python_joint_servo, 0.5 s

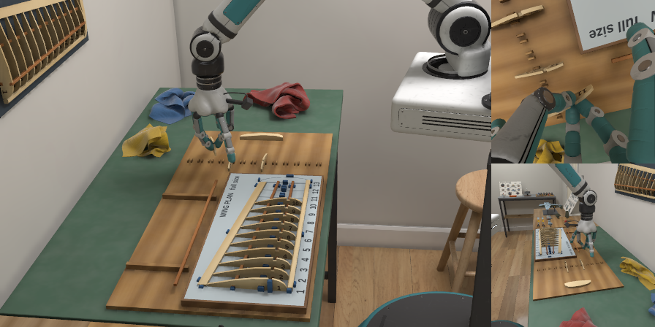R joints -20 40 96 0 43 -12, 595 196 90, 0 0 -100, 85 52 0, 2, tips 0 -8 146, 91 -30 144, 6 7 147, -6 7 147, -97 -31 142. Torso joints 717. Base. Camera -86 1622 840, 34 -82 -46, -93 -36 -5
arm.servo_j([-0.348, 0.705, 1.673, 0.003, 0.757, -0.207])
arm.gripper.move(0.002)
arm.move_thumb(0.000, -0.008, 0.146)
arm.move_index(0.091, -0.030, 0.144)
arm.move_middle(0.006, 0.007, 0.147)
arm.move_ring(-0.006, 0.007, 0.147)
arm.move_little(-0.097, -0.031, 0.142)
torso.move(0.717)
base.move(0.000, 0.000, 0.000)

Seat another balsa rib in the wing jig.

arm.servo_j([-0.449, 0.600, 1.864, -0.003, 0.678, -0.471])
arm.gripper.move(0.000)
arm.move_thumb(0.000, -0.001, 0.141)
arm.move_index(0.089, -0.029, 0.145)
arm.move_middle(0.000, 0.001, 0.142)
arm.move_ring(0.001, 0.000, 0.141)
arm.move_little(-0.093, -0.030, 0.144)
